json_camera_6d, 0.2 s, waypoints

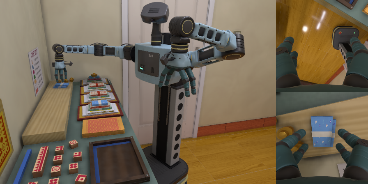R -566 -97 1449, -2 94 34, 8 34 -94, 65, tips 19 -41 131, 19 41 131, -19 41 131, -19 -41 131. L 146 -17 745, -1 94 34, -64 -27 72, 112, tips 19 66 131, 19 -66 131, -19 -66 131, -19 66 131. Base. Camera 472, 1 -94 -34
{"right": {"position": [-0.566, -0.097, 1.449], "rotation": [0.997, -0.011, 0.077, 0.076, 0.340, -0.937], "gripper": 0.065, "thumb": [0.019, -0.041, 0.131], "index": [0.019, 0.041, 0.131], "middle": [-0.019, 0.041, 0.131], "ring": [-0.019, -0.041, 0.131]}, "left": {"position": [0.146, -0.017, 0.745], "rotation": [-0.768, 0.212, -0.604, -0.640, -0.271, 0.719], "gripper": 0.112, "thumb": [0.019, 0.066, 0.131], "index": [0.019, -0.066, 0.131], "middle": [-0.019, -0.066, 0.131], "ring": [-0.019, 0.066, 0.131]}, "base": [0.000, 0.000, 0.000]}

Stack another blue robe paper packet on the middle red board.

{"right": {"position": [-0.565, -0.075, 1.458], "rotation": [0.998, -0.010, 0.069, 0.068, 0.340, -0.938], "gripper": 0.066, "thumb": [0.019, -0.041, 0.131], "index": [0.019, 0.041, 0.131], "middle": [-0.019, 0.042, 0.131], "ring": [-0.019, -0.041, 0.131]}, "left": {"position": [0.146, -0.017, 0.745], "rotation": [-0.768, 0.211, -0.604, -0.640, -0.271, 0.719], "gripper": 0.112, "thumb": [0.019, 0.066, 0.131], "index": [0.019, -0.066, 0.131], "middle": [-0.019, -0.066, 0.131], "ring": [-0.019, 0.066, 0.131]}, "base": [0.000, 0.000, 0.000]}
